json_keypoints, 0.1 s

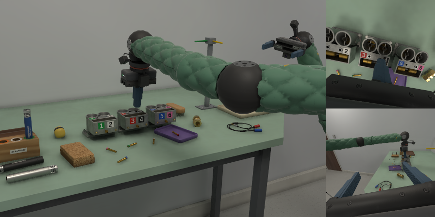R 497 -426 261, 50 86 -7, 86 -49 15, 110. L 969 -130 100, 8 -9 -99, -74 -67 0, 0. Camera 629 1153 497, 18 -94 -30, -98 -20 2
{"right": {"points": [436.1, -529.3, 269.7, 440.8, -394.1, 251.8, 552.5, -457.9, 270.7]}, "left": {"points": [959.3, -119.3, 219.3, 961.8, -136.8, 100.2, 976.6, -123.3, 100.2]}}

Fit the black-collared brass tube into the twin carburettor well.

{"right": {"points": [435.2, -528.9, 270.5, 440.0, -393.7, 252.3, 551.6, -457.6, 271.6]}, "left": {"points": [931.2, -87.5, 236.3, 937.4, -137.9, 123.6, 981.7, -97.5, 123.9]}}
